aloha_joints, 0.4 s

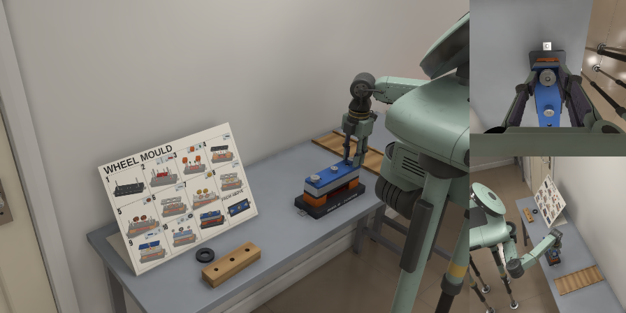R joints 101 110 -76 128 -66 89 121, 524 -189 125, 0 0 -100, -100 3 0, 38. Torso joints 618. Base. Camera -223 896 865, 67 -54 -50, -62 -78 0
[1.765, 1.913, -1.320, 2.238, -1.152, 1.552, 2.117, 0.32, 0.618, 0.000, 0.000, 0.000]

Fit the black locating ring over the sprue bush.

[1.759, 1.948, -1.225, 2.190, -1.061, 1.614, 2.105, 0.32, 0.617, 0.000, 0.000, 0.000]
